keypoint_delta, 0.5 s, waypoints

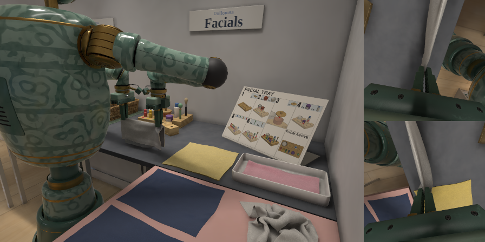R -97 302 882, -1 100 -4, 50 4 86, 4. L -272 304 987, -1 100 -1, -50 -1 -87, 6. Base. Camera 448, 0 31 95, 100 -1 0

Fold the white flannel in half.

R521521536496499493492501485 L520520536491498483495502490 B500500500
